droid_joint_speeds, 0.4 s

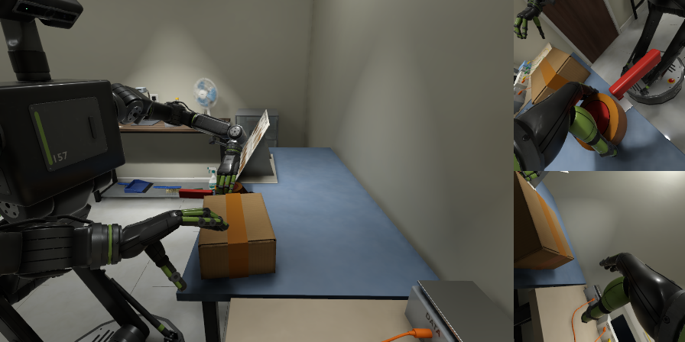R joints 94 62 -122 125 -44 -21 98, 473 -108 180, 65 30 -70, 25 79 56, 96, tips 15 -12 123, 21 105 124, 4 106 125, -12 107 121, -28 104 102. L joints -33 73 19 100 111 -77 -92, 282 416 41, -2 0 -100, -4 100 0, 96, tips 15 18 120, 21 -107 124, 4 -105 125, -12 -106 122, -29 -108 99. Torso joints 428. Base. Camera 693 -456 498, -28 89 -37, 95 31 0

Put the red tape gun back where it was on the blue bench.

[0.00, 0.00, 0.00, 0.00, 0.00, 0.00, 0.00, 0.00, 0.000, 0.000, 0.000, 0.000, 0.000, 0.000, 0.000, 0.000, 0.000, 0.000, 0.000, 0.000, 0.000, 0.000, 0.000, 0.00, 0.00, 0.00, 0.00, 0.00, 0.00, 0.00, 0.03, 0.001, -0.031, 0.008, 0.000, 0.027, 0.011, 0.000, 0.010, 0.000, 0.000, 0.015, 0.000, 0.003, 0.019, 0.011, 0.000, 0.000, 0.000, 0.000]
